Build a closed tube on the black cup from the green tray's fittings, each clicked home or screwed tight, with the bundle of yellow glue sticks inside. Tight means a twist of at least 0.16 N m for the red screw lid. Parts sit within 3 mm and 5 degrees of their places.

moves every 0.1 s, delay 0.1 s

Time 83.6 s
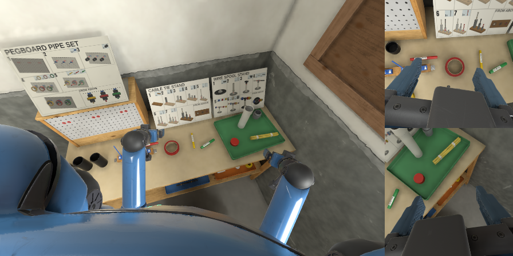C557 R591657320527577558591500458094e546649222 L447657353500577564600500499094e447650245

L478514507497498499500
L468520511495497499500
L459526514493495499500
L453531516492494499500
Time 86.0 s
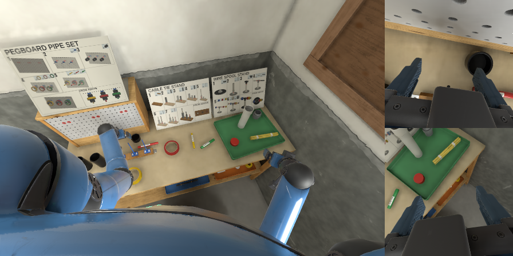C557 R591657320527577558591500458094e546649222 L383716375491594533596500527094e429644290

hold
hold
L506497502501501500500
L513495505501502500500
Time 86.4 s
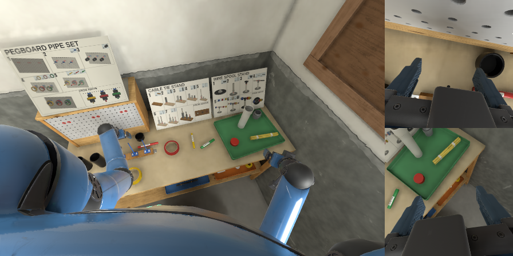C557 R591657320527577558591500458094e546649222 L384716376491594534597500526094e430644289

L524494509502503501500
L533493512503504501500
L537497514503505500500
L536503514503505500500
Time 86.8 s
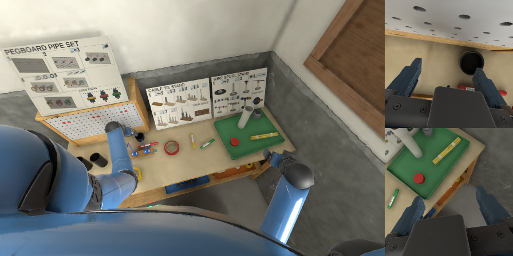C557 R591657320527577558591500458094e546649222 L397714381492592537598500520094e434646288

L527504511503504500500
L516504506
L507502503501501500500
hold
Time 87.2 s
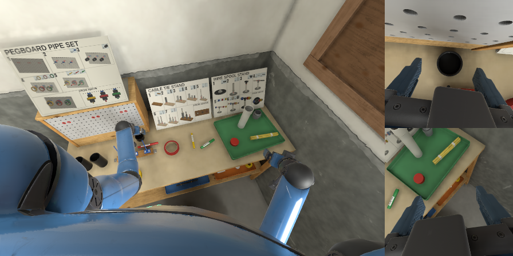C557 R591657320527577558591500458094e546649222 L405715384493591540599500517094e437646287

hold
hold
L500503500
L500507502
L500513504
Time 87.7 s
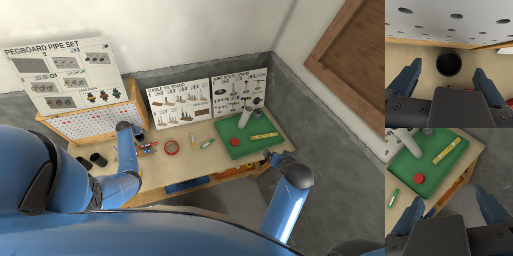C557 R591657320527577558591500458094e546649222 L405717384493591540599500516094e436646288

L500519506
L500521506
L501520505
L501515504
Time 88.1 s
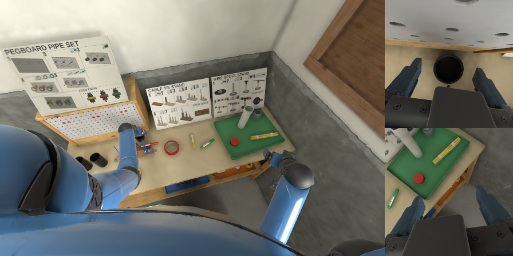C557 R591657320527577558591500458094e546649222 L405725387493591540599500516094e435643294

L500508503
L500503501
hold
hold
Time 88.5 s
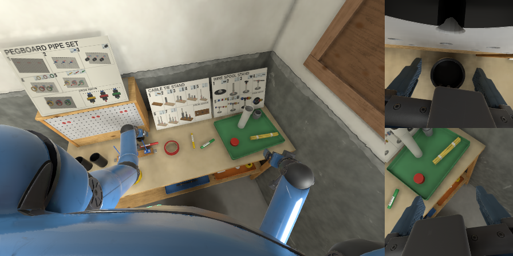C557 R591657320527577558591500458094e546649222 L405728388493591540599500516094e434642296

L500500499500500500460
L500500500500500500460
L500500500500500500460
L500499500500500500460
